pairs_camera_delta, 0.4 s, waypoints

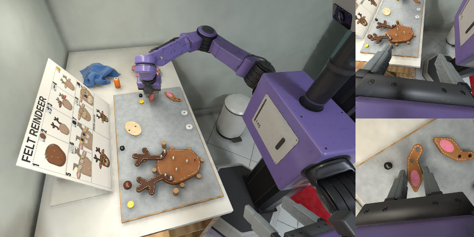R -119 -111 887, -1 40 92, 100 6 -1, 35. L 196 193 406, -34 -24 91, 94 -4 34, 94. Base. Camera 661, 6 -65 -76

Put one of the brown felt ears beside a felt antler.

R: position x=+14 y=+12 z=-54 rotation rx=-5.5 ry=-14.6 rz=-29.2 grip=-33 | L: position x=+0 y=+0 z=+0 | base forward=+0 left=+0 turn_left=+0.0
